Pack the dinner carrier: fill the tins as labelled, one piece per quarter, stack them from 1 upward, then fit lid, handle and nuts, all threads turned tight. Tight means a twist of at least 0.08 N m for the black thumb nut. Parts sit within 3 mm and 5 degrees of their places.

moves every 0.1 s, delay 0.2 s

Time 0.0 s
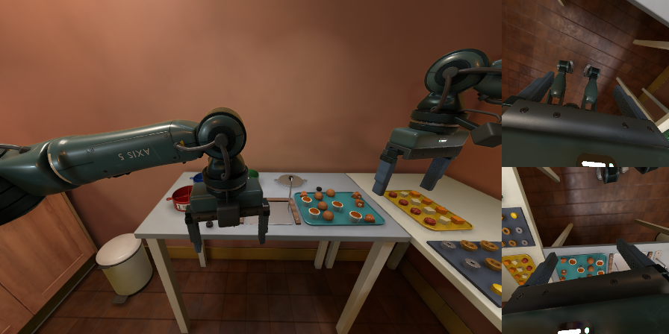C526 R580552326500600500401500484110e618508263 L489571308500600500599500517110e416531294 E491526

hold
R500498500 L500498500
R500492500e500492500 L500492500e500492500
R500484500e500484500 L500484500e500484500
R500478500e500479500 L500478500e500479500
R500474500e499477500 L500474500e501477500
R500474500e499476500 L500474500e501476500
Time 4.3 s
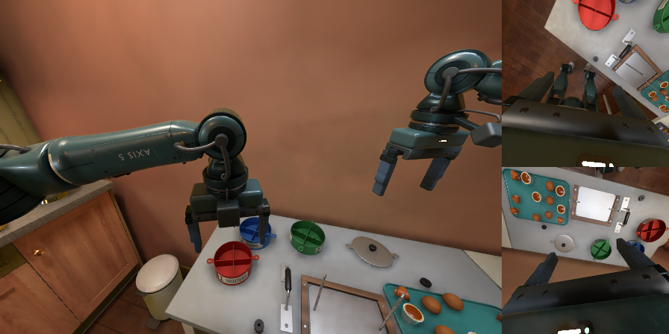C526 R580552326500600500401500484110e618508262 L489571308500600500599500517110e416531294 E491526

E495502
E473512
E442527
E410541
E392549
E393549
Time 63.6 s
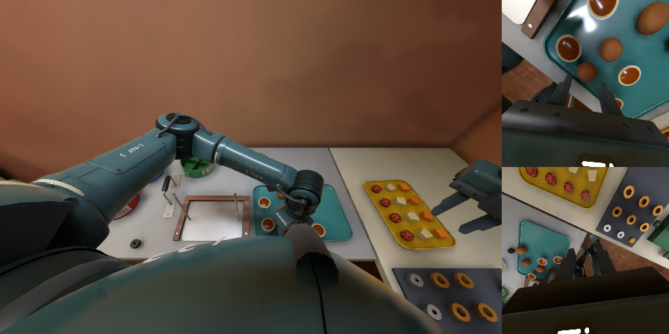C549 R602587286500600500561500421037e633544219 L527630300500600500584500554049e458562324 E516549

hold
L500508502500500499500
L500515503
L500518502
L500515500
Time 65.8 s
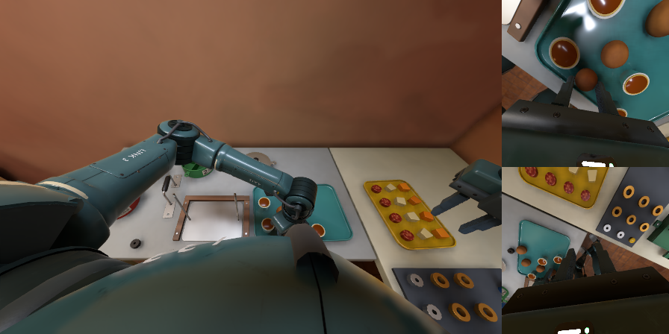C549 R602587286500600500561500421037e633544219 L527636300500600500584499554040e457564323 E516549

L472469522500501500500
L465476528500502500500
L461487532
L460495533500501501500
L458499533500502501500
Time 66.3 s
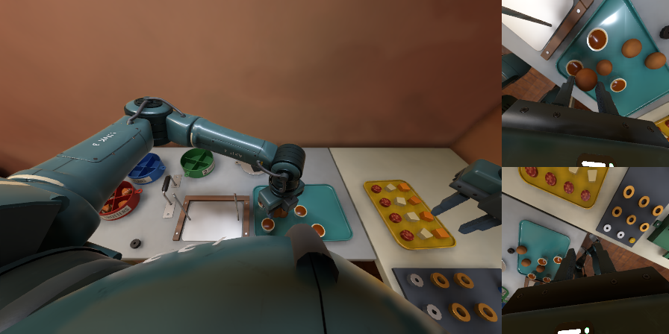C549 R602587286500600500561500421037e633544219 L516618309501600501585499553040e443554327 E516549

L458500533
L458500534500501500500
L458500534500501500500
L459501533500501500500e467492487
L459502534500502500500
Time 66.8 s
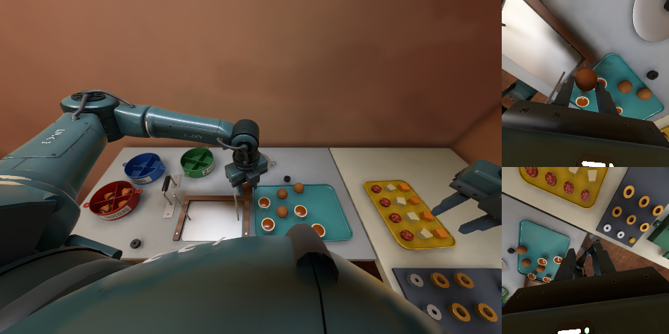C549 R602587286500600500561500421037e633544219 L493617327501600501586499551040e419550323 E516549

L459503534
L459505533500501501500
L458506533500501501500
L458506534500502500500
L458506534
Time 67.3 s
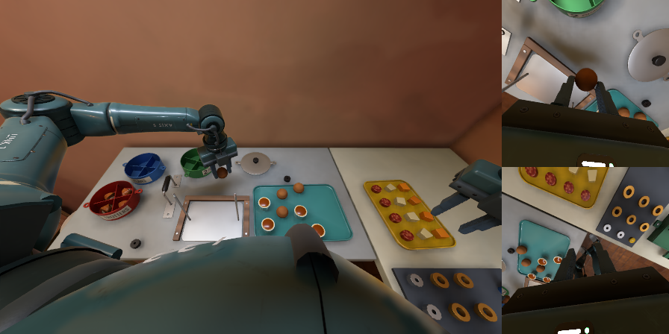C549 R602587286500600500561500421037e633544219 L469619347501600500587499549040e402547314 E516549

L460506532
L467505526501501501500
L478504518
L488502510
L496500503500500500500
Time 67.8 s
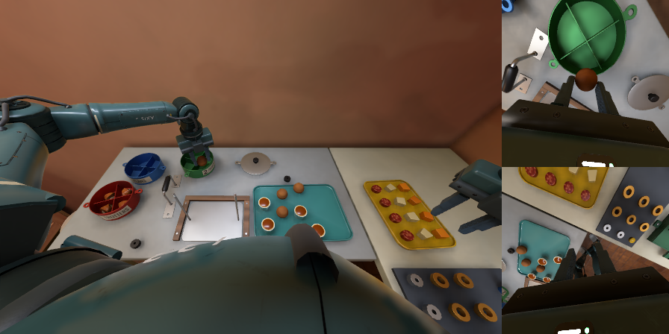C549 R602587286500600500561500421037e633544219 L450622362501600500588499547040e397548311 E516549

hold
hold
L499507499
L498515498501501501500
L499521498
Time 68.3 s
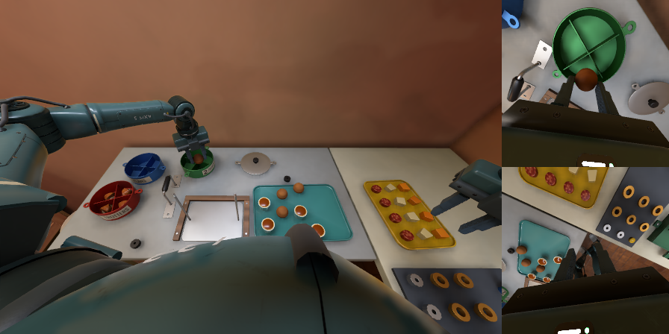C549 R602587286500600500561500421037e633544219 L447622364501600500589499546040e397548311 E516549

L500522499e504506502
L500520500e504505502
L500517500e504505502
L500513499e503503502
L500510500500500500503e502502501
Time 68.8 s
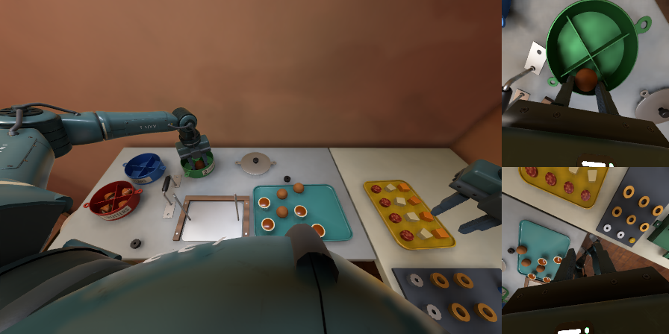C549 R602587286500600500561500421037e633544219 L446632363500600501589500546040e398551311 E516549

L500505500e501503500
hold
hold
hold
L500494500
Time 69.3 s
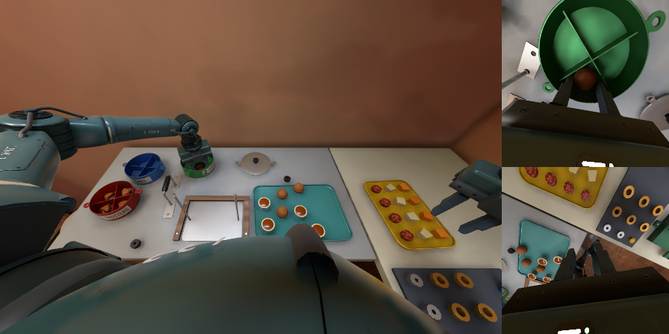C549 R602587287500600500561500421037e633544219 L446636363500600501589500546043e399553312 E516549

L500487500
L500477501
L502472499500500500506
L514472492
L527476485
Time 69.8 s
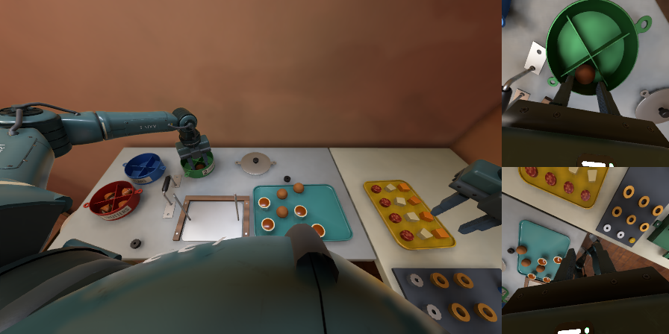C549 R602587286500600500561500421037e633544219 L446628363500600501589500546043e398550311 E516549

L539483478
L545490474
L547493473e519499513
L548494473e524499515
L548494472e526499515
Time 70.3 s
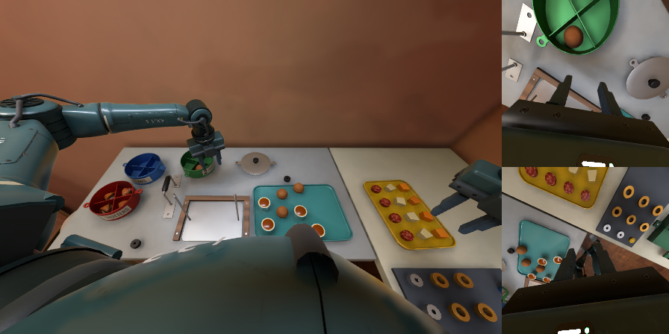C549 R602587286500600500561500421037e633544219 L464620353500600501589500546049e401548314 E516549

L549494472499500499500e529500515
L548495473
L548497473
L548498472
L548500472
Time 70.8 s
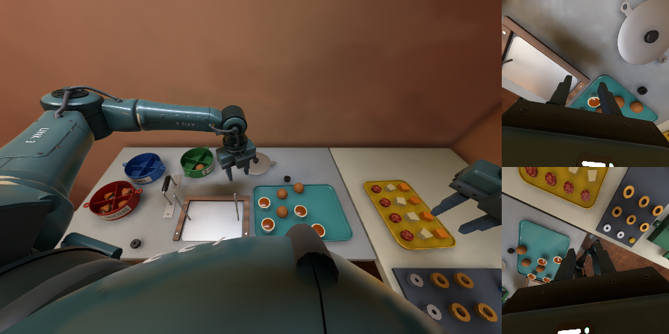C549 R602587286500600500561500421037e633544219 L490617339500600500589500546049e416548322 E516549

L548505472
L546511474
L544520475
L539527478
L527529484
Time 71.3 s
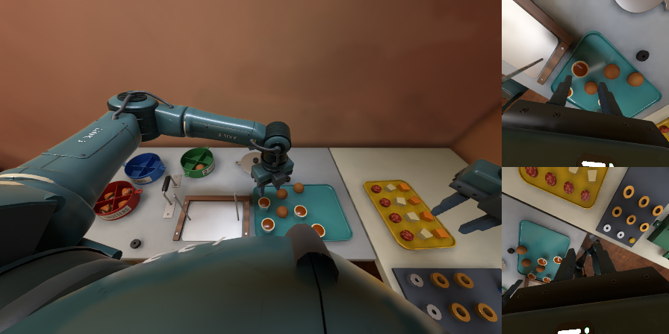C549 R602587286500600500561500421037e633544219 L516620324500600500589500546049e439552327 E516549

L513525492
L504515497
L501505500
hold
L500500500
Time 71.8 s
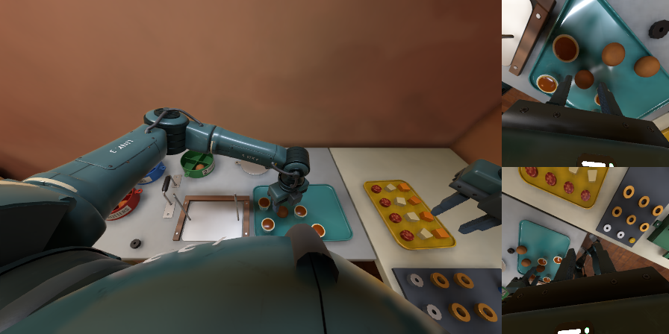C549 R602587286500600500561500421037e633544219 L526631319500600500589500546049e453559325 E516549

L500501500
L499506500
L499513499
L499515499
L500514500
L500508500
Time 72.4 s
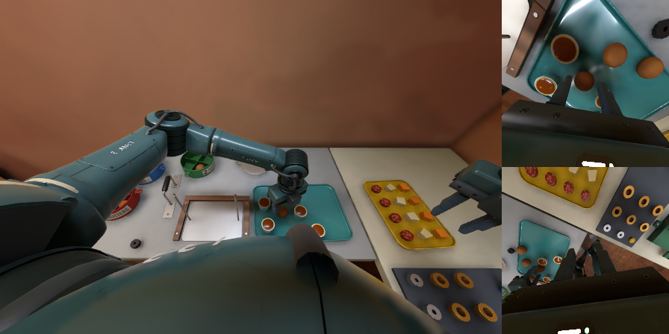C549 R602587286500600500561500421037e633544219 L525634318500600500589500546049e453561324 E516549

hold
hold
L500500501500500500497
L500500501500500500496
L500500500
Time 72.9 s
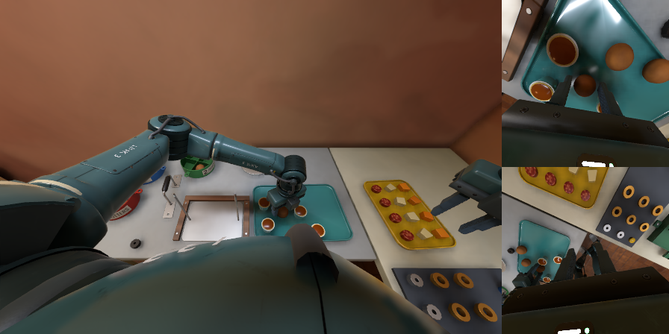C549 R602587286500600500561500421037e633544219 L525638318500600500589500546049e453563324 E516549

L500500500500500500497
L500500500
L500500500500500500497
hold
hold
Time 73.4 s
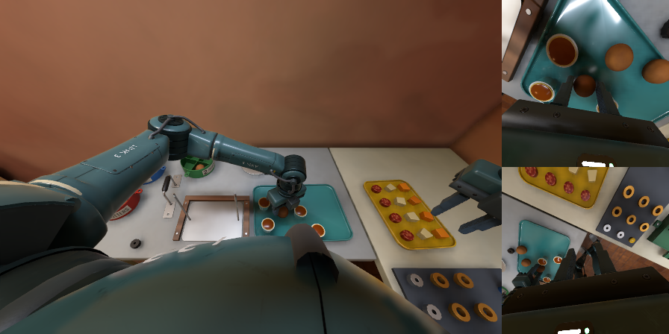C549 R602587286500600500561500421037e633544219 L525638318500600500589500546040e453563324 E516549

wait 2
L500485500
L498471501
L490464508
L478465516
L468470524
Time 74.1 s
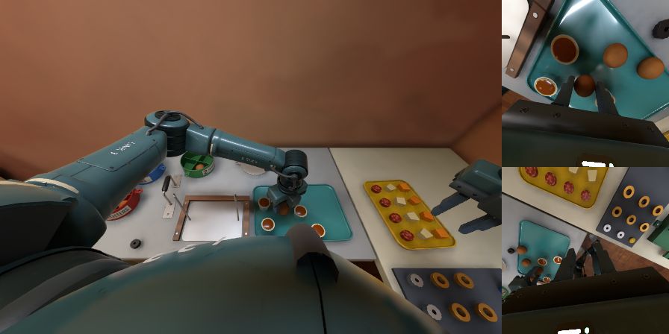C549 R602587286500600500561500421037e633544219 L525632319500600500589499546039e452560325 E516549

L461477529
L457486532
L454493534
L454499534e462491493
L455502534
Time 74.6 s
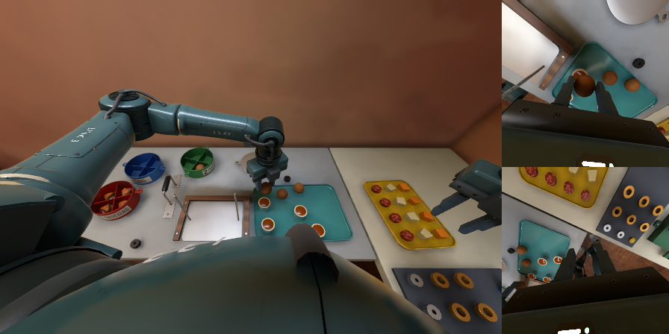C549 R602587286500600500561500421037e633544219 L508618331501600500589499546039e433551326 E516549

L455503534
L454504533
L454504534
L455504534
L454503534
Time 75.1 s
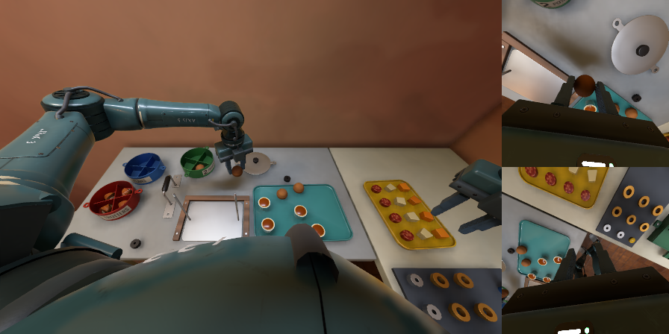C549 R602587286500600500561500421037e633544219 L483618349501600500589500546039e415548321 E516549

L455503533501500500500
L455503534
L454503534
L454503534
L456504533500500501500
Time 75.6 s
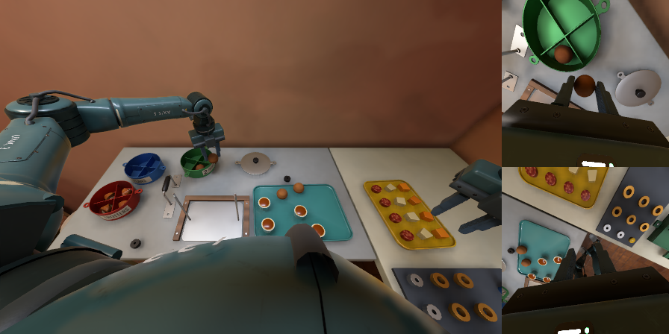C549 R602587286500600500561500421037e633544219 L458620367501600500589499546039e405548316 E516549

L464503527
L474502520
L487501511
L496500504
hold
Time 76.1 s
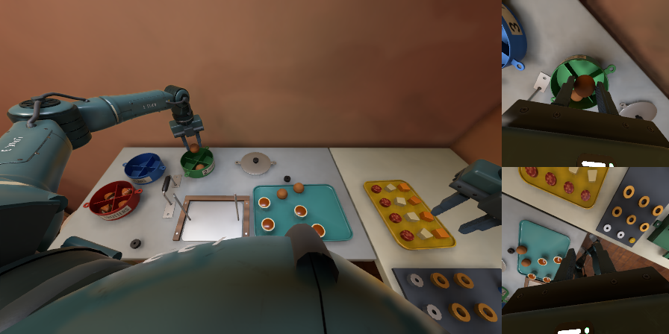C549 R602587286500600500561500421037e633544219 L436622383500600500589500546039e406550316 E516549

hold
L500507498
L500515498501499500500
L500522498
L500523499
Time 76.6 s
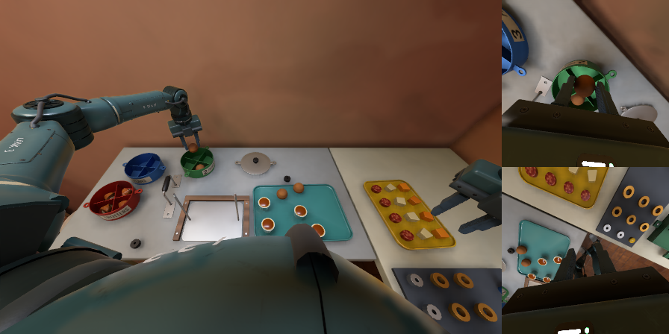C549 R602587286500600500561500421037e633544219 L436624383500600501589500546039e406550316 E516549

L500520500
L500517500
L500513500
L500510500500500500504e504501502
hold
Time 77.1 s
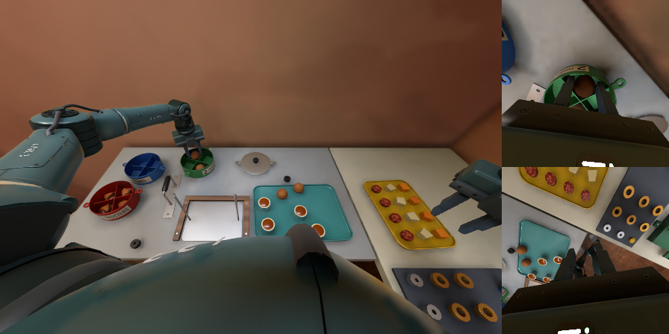C549 R602587286500600500561500421037e633544219 L436634383500600501589499546039e408555317 E516549

L500502500
L500500500
hold
hold
hold
hold
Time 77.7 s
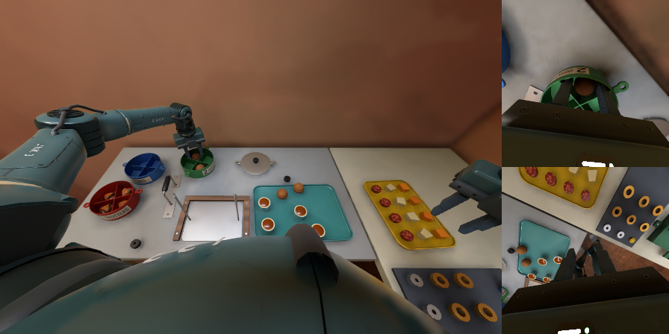C549 R602587286500600500561500421037e633544219 L436636383500600501589499546043e409556317 E516549

hold
hold
hold
hold
L500494500
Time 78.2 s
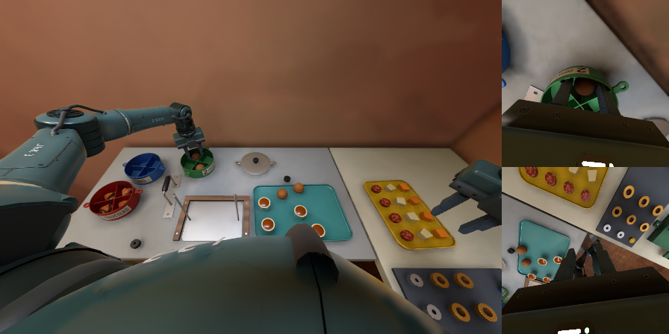C549 R602587286500600500561500421037e633544219 L436636383500600501589499546043e409555317 E516549

L500487500
L500478501
L503474499500499500506
L515475495500494500500
L529481488499489500500
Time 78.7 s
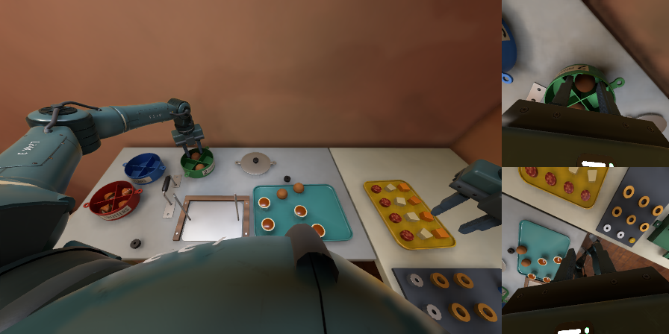C549 R602587286500600500561500421037e633544219 L436631383500600501589499546043e407553317 E516549

L542490484499485500500
L549498482500484500500
L551502481500484500500
L552503480500483500500
L551503480500483500500
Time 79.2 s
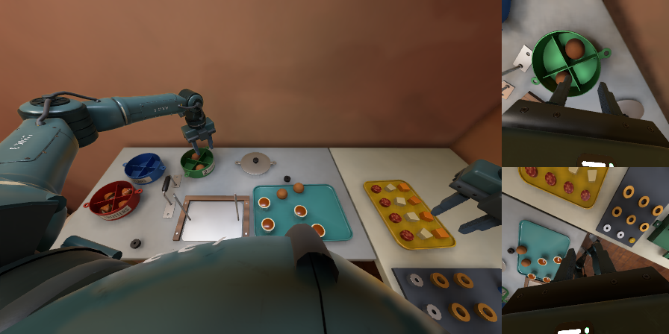C549 R602587286500600500561500421037e633544219 L452623377500600501577500563049e409550318 E516549

L551502481500484499500
L552502481500484499500e527501509
L551502481500483500500
L551502481500483500500
L551502481500484499500
